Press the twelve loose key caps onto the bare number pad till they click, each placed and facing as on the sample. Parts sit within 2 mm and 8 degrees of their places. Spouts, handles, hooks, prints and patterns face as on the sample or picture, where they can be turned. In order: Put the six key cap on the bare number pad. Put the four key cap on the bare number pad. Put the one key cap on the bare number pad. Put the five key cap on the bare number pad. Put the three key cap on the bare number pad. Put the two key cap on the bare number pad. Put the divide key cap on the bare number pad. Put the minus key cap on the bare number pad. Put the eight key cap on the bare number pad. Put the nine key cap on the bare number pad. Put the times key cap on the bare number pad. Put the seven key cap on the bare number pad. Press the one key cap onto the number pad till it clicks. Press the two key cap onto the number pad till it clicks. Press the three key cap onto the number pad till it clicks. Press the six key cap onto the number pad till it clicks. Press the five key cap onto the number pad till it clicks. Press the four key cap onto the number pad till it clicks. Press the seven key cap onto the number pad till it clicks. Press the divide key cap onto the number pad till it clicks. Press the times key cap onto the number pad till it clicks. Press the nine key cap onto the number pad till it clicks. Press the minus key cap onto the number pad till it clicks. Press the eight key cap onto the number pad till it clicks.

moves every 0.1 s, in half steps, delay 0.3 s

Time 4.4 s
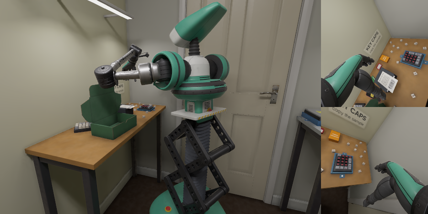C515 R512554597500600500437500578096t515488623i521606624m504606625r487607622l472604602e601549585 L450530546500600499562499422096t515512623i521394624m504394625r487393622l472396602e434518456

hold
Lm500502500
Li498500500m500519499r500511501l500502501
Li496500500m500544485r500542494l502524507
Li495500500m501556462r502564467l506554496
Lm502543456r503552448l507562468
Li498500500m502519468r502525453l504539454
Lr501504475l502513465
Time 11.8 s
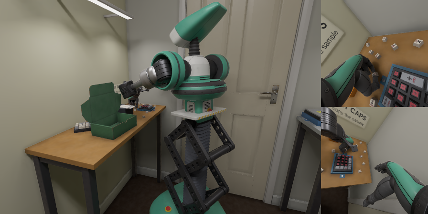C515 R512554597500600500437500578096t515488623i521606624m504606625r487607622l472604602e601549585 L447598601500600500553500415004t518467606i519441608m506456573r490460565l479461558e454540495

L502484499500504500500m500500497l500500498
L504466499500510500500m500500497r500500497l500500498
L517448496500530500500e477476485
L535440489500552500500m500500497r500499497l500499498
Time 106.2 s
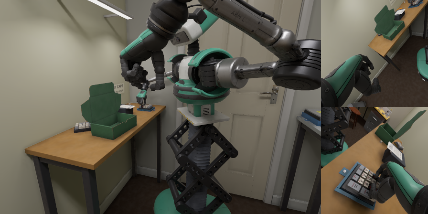C515 R466591590500600500469500405009t518530607i518564608m506543574r490541565l479539559e544514591 L494518343500600500578500438016t517475607i517431608m507457574r490460566l479461560e585503344

R473468512501512504500
R438472525503528510500
R407482541507540515500
R385492553510548518500
R385498568512552518500
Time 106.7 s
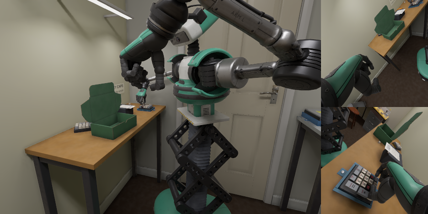C515 R463587592498600501464500407016t517525607i517569607m506543574r490540566l479539559e543513592 L494518343500600500578500438016t517475607i517431608m507457574r490460566l479461560e585503344

R395500586514556517500
R419500606517556517500
R443500622518554516500
R464506626520552515500
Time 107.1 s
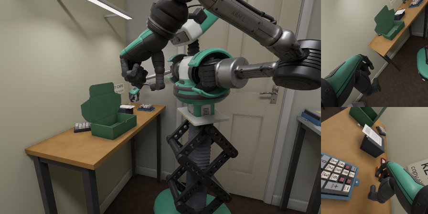C515 R441586603489599510436500423016t517525607i517569607m506543574r490540566l479539559e532514592 L494518343500600500578500438016t517475607i517431608m507457574r490460566l479461560e585503344

R476514618519550510500
R485524595518542509500
R490532563514530507500
R495530532508518504500
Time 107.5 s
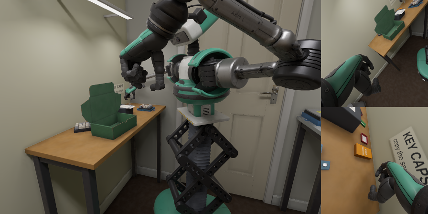C515 R430586627486596526413500451016t517525607i517569607m506543574r490540566l479539559e525514592 L494518343500600500578500438016t517475607i517431608m507457574r490460566l479461560e585503344

R499516514506508501500
hold
hold
hold
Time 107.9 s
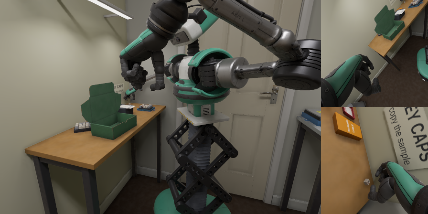C515 R428591639488593535405500469016t517525607i517569607m506543574r490540566l479539559e521514591 L494518343500600500578500438016t517475607i517431608m507457574r490460566l479461560e585503344

R502510493500496500500
R501520489500494500500
R498528491t500503499i500498500
R496528501500498500500t500502500
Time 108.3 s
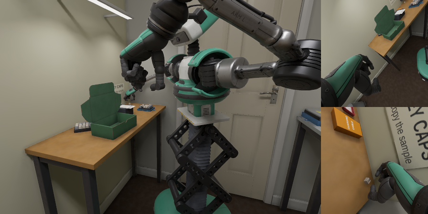C515 R428591639488593536405500469016t517525607i517569607m506543574r490540566l479539559e521514591 L494518343500600500578500438016t517475607i517431608m507457574r490460566l479461560e585503344

R497522505i500499500
R498514507t500503499i500497499m500500498r500501498l500501498
Rt500503500i500496500m500500501r500500501l500500501
R501502502t500503500i500496501m500500501r500500501l500500501
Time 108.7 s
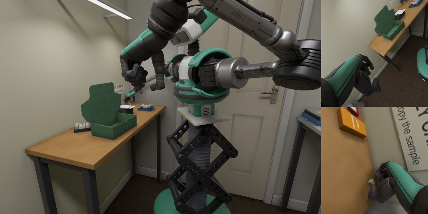C515 R427597638487593535406500466013t517527606i517568607m506543574r490540566l479539559e517515590 L494518343500600500578500438016t517475607i517431608m507457574r490460566l479461560e585503344

Rt500503501i500496501
Ri500495500
Rt501502500i501495500
Rt501503500i501495500
